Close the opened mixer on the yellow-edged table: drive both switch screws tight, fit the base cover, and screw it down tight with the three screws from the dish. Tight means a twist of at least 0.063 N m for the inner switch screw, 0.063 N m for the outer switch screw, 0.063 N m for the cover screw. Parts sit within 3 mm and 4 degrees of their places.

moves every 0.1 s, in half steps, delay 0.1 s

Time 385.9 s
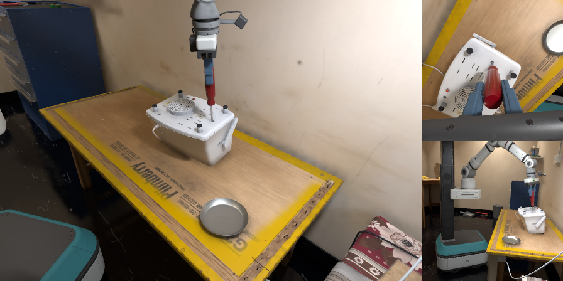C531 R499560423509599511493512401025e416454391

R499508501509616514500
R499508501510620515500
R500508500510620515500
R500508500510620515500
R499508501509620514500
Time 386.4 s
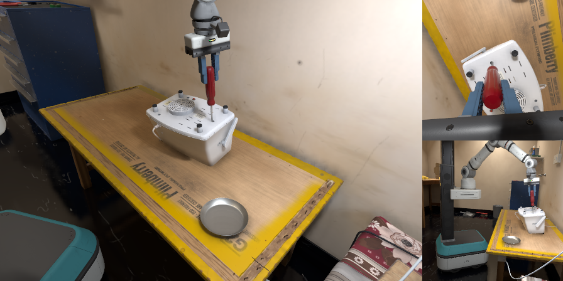C531 R499560424509599511410513458025e417454392

R499508501509620514500
R500508500510620515500
R500508500510620515500
R500508500510620515500
R500508500509620514500
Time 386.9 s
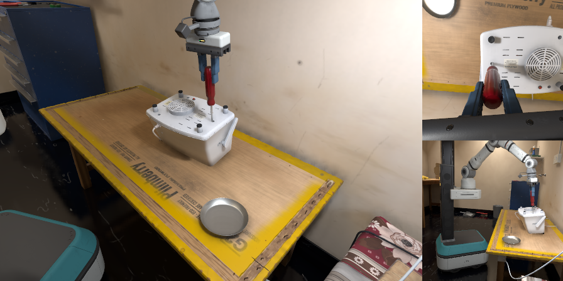C531 R499560424509599511422500562025e417455392

R500508500510620515500
R500508500510620515500
R500508500510620515500
R500510500510618515500
R500510500510618515500
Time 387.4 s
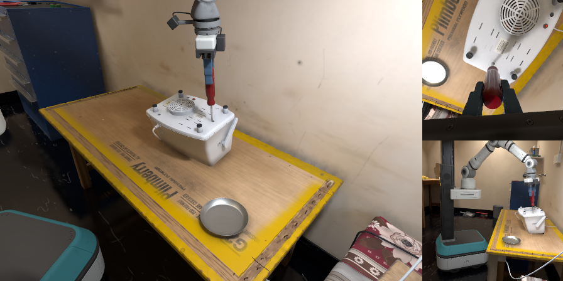C531 R499560424509599511521487597025e417455391

R500510500509614514500
R500510500506588511500
R500510500503558508500
R500510500502542507500
R500510500502538507500
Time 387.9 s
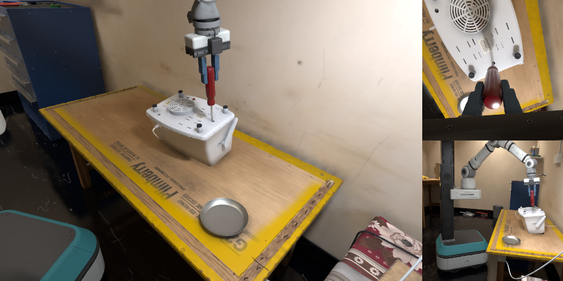C531 R499560424509599511585487552025e417455391

R500510500502538507500
R499510499503540506500
R499510499503540506500
R500510500502538507500
R500510500502538507500
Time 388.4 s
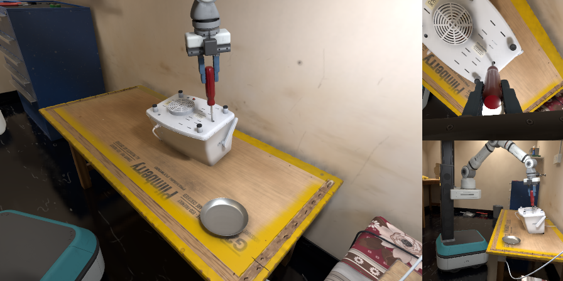C531 R499560423509599512598489518025e417454391

R500510500502540507500
R500510500502540507500
R500510500502544507500
R497510500505570510500
R497510500508596512500
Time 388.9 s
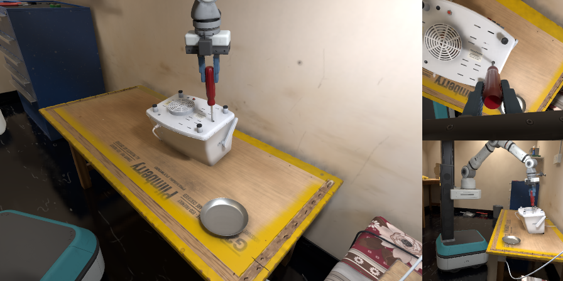C531 R499560423509599512597494477025e417455391

R500510500506584511500
R500510500503558508500
R500510500502542507500
R499510501502538507500
R499510501502538507500
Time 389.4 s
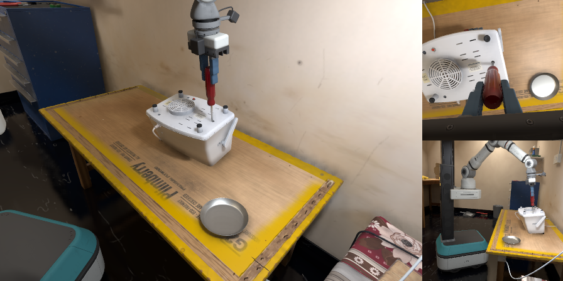C531 R499560423509599512566503425025e417454391

R497508500502536507500
R499504499502524504500
R499498499500500503500
R499498499494454497500
R500498500491410492500
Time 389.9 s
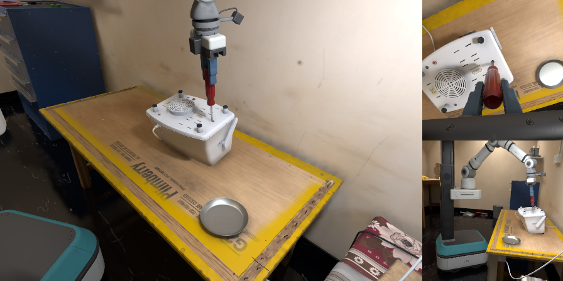C531 R499560423509599511554505416025e416454391

R500498500490388490500
R500498500488384489500
R499498499488384489500
R499498499490384490500
R499498499490384490500
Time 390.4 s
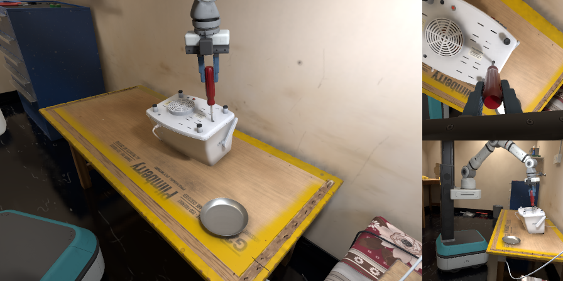C531 R499560423509599511600491502025e416454391

R497500500490384490500
R497498500490384490500
R499500501490384490500
R497500500490384490500
R497500500488384492500
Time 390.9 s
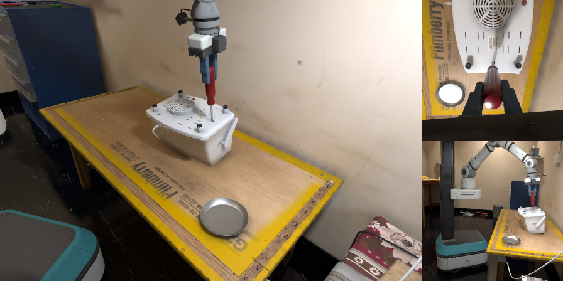C531 R499560424509599511544486589025e416454391

R499500499487384491500
R499500499488384489500
R499498499488384489500
R499498499488384489500
R499500501488384489500
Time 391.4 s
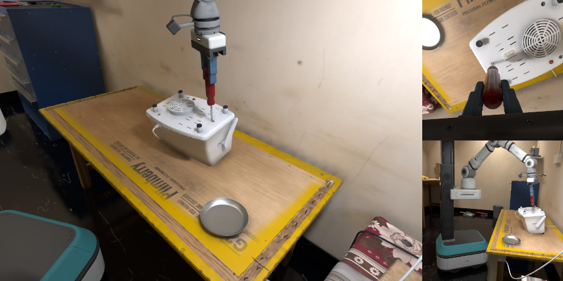C531 R499560423509599511442496582025e416454391

R497500500488384489500
R499500499490384490500
R499500499490384490500
R499500499490384490500
R497498500488384489500
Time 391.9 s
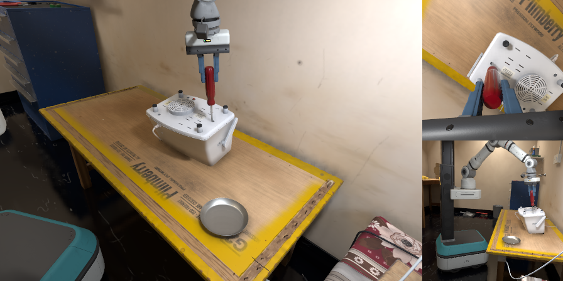C531 R499560423509599511401510489025e416454391

R497498500488386489500
R497500500490386490500
R499500499490384490500
R499500499490388490500
R499500499493414493500
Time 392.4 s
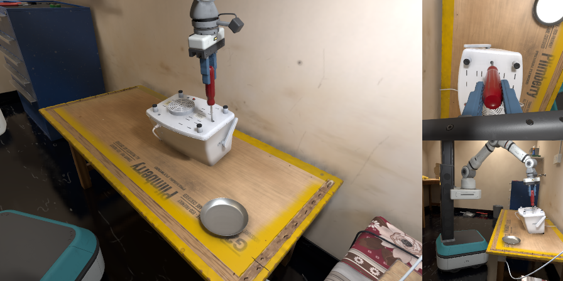C531 R499560423510599511463514408025e416454391

R497500500494444497500
R497504500497472500500
R499508501499490501500
R500508500
hold
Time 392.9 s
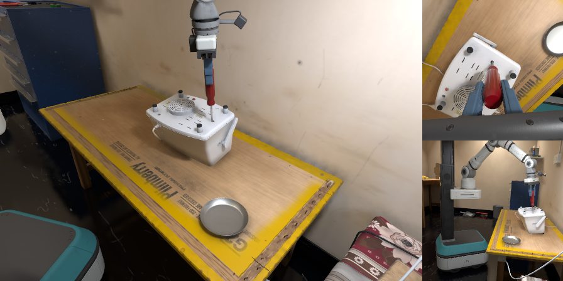C531 R499560423509599511499511401025e416454391

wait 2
R500504500
R500500500
R501500501
R503500500
R503500500
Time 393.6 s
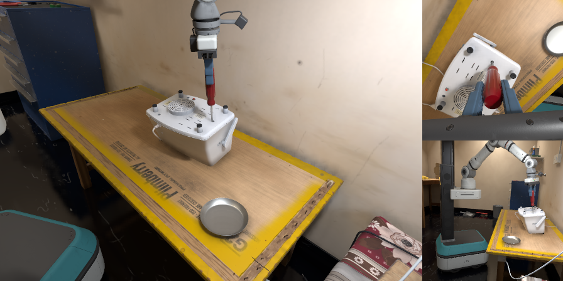C531 R499560424509599511499511401025e417454391

R503502500
R500502500
R497504500
hold
R497504500
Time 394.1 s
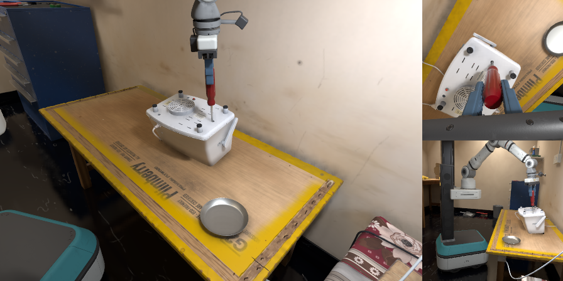C531 R499560423509599511499511401025e417455391

hold
hold
R500500500
R501498501
R504498501
R504498501
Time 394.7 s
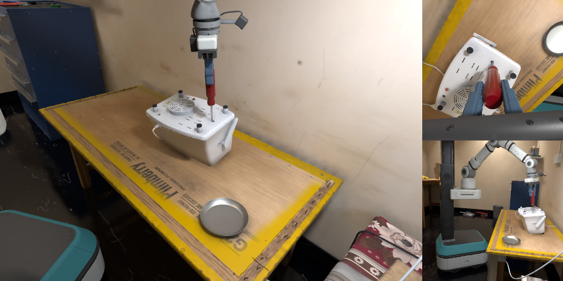C531 R499560424509599511499511401025e417455391

R504500501
R501502501
R497502500
R494502497
hold
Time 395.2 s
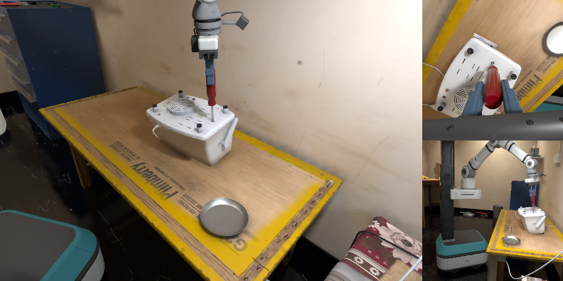C531 R499560424509599511499511401025e417455392

hold
hold
R497504500
R497506500500508503500
R499508501505548507500
R500508500509592511500
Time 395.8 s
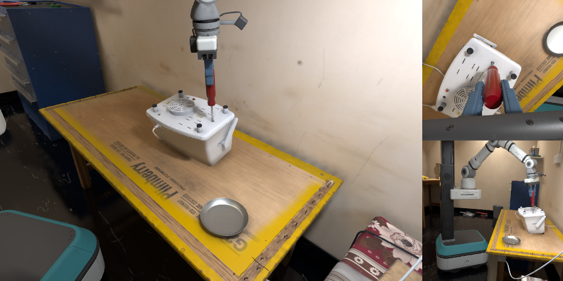C531 R499560424510599511497512401025e417455391

R500508500509614514500
R500508500510620515500
R500508500510622515500
R499508501509616514500
R499508501506588511500
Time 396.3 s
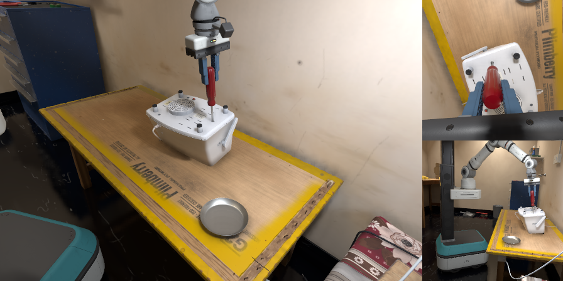C531 R499560424509599511416514448025e417455391

R500508500505560507500
R500500500499484499500
hold
hold
hold
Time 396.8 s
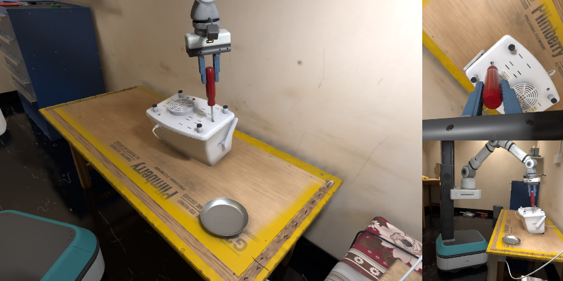C531 R499560424509599511405512473025e417455392

hold
R500496500
R499488499500496500500
R498468496499476499500
R495452493496454496500
R495446493495442493500
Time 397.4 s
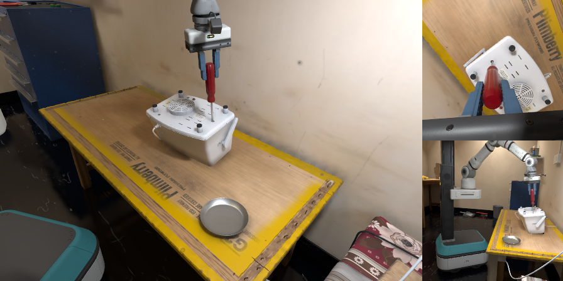C531 R499556423509599511409513461025e416453391

R494446495494440492500
R490450502493440493500
R484454518494440495500
R469470548494440495500
R456482577495440493500
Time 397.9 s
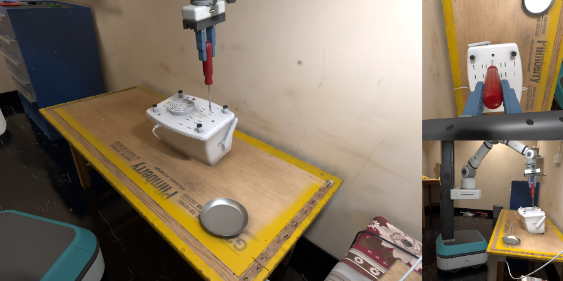C531 R496543425509599511444514419025e410447390

R448492594495440493500
R447492598494440495500
R447494598494440495500
R447494598495440493500
R452498590495440493500
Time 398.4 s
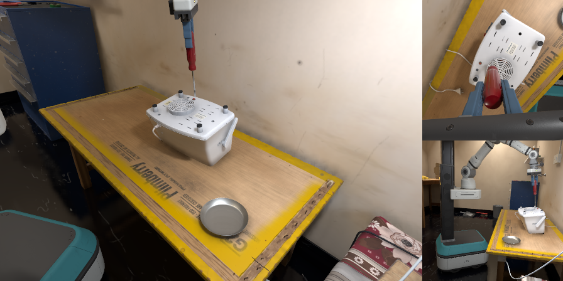C531 R481541450509599511497511401025e402444400

R460502575494444495500
R478504545497464497500
hold
hold
hold
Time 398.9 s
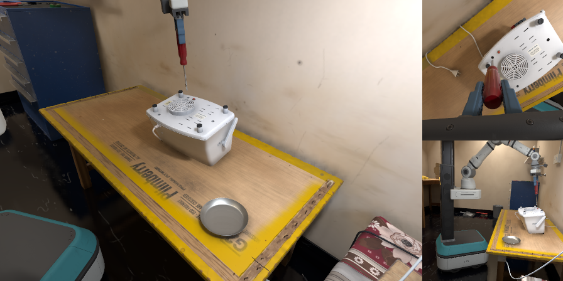C531 R474541463509599511530508405025e399445407

R500500500
R501504501
R501508501499500501500
R501508501
R501508501
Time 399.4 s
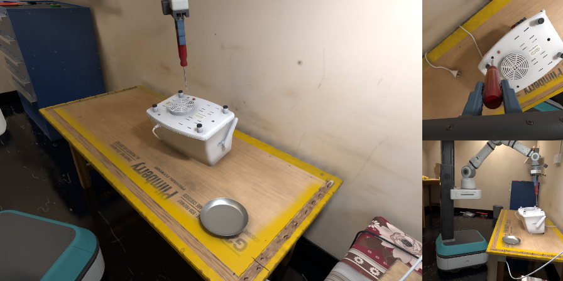C531 R475543463508599511529508405025e400446407

R501510501
R501510501
R500510500
R500510500
R500510500
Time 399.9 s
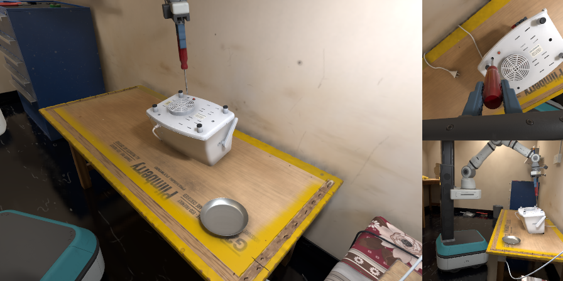C531 R475545463508599511529508405025e401447408

R501510501
R500510500
R501510501
R501508501
R501508501
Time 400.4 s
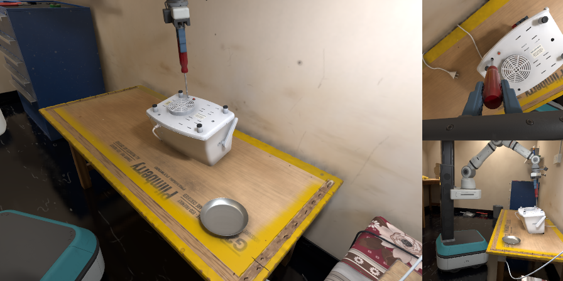C531 R475548464508599510529508405025e402448409

R500510500
R500510500
R501510501
R501510501
R500510500
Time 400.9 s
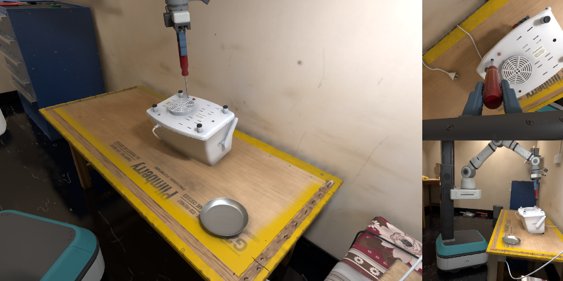C531 R476551464508599511529508405025e403449409

R500510500
R501508501
R501508501
hold
hold
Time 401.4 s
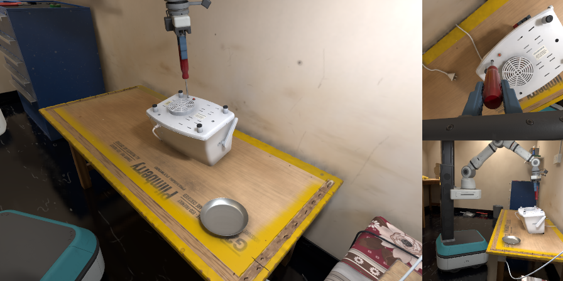C531 R476554464508599510529508405025e404451410

hold
R501502501
R501506501
R501510501
R501510501
R500506500
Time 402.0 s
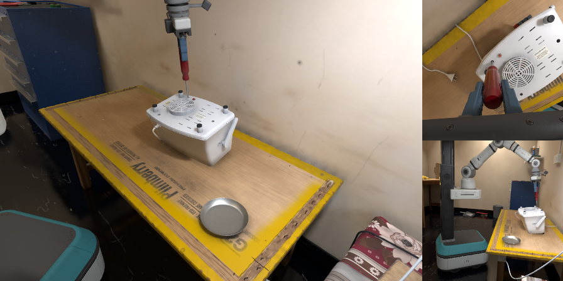C531 R476555464508599511529508405025e404451410

hold
hold
hold
R500508500
R500508500500508500500
R500508500504548504500
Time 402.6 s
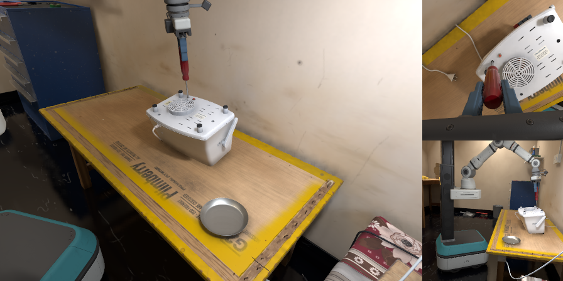C531 R476555464508599511529508405025e404452410

R499508501507592510500
R500508503510614512500
R500508503510620512500
R501508501512620514500
R501508501513620512500
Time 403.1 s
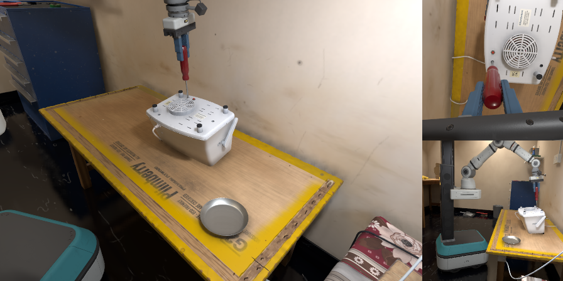C531 R476555465508599510444513418025e404452411

R500508503513620512500
R500508503510620512500
R500508503512620514500
R501508501513620512500
R501508501513620512500
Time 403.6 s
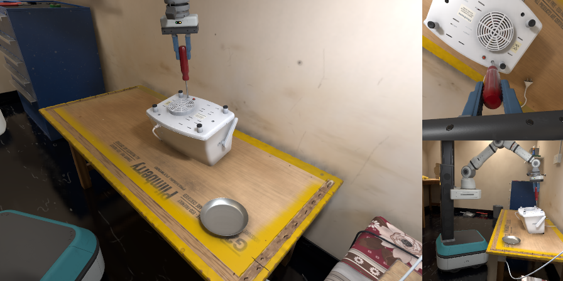C531 R476555465508599510401507513025e404452411

R501508501513620512500
R501508501513620512500
R501508501513620512500
R501508501513620512500
R501508501512620511500
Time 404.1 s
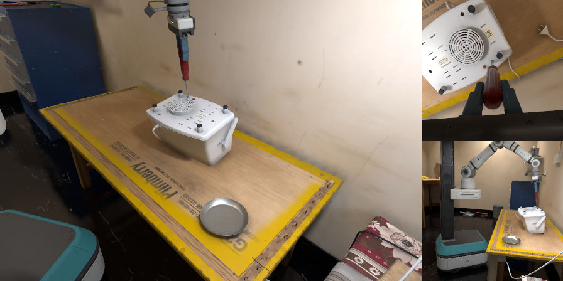C531 R476555465509599511466493594025e404452411

R501508501512620511500
R501508501513620512500
R501508501513620512500
R501508501513620512500
R501508501512620511500
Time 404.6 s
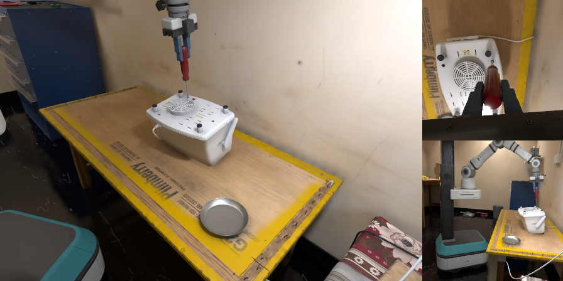C531 R476555464509599510568487572025e404452411

R500508500512620511500
R500508500512620511500
R500508500512622511500
R501508501512622511500
R501508501512612511500
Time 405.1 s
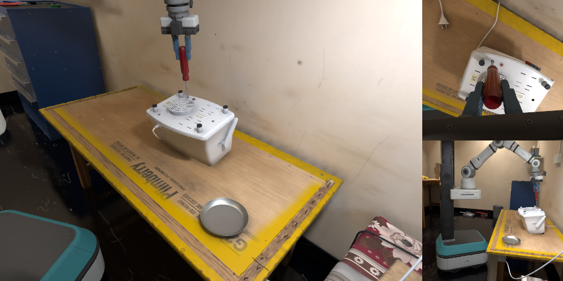C531 R476555464508599510595495471025e404452411

R500504500507572507500
R500500500503520500500
R500498500497458494500
R501498501493412490500
R501498501491390486500
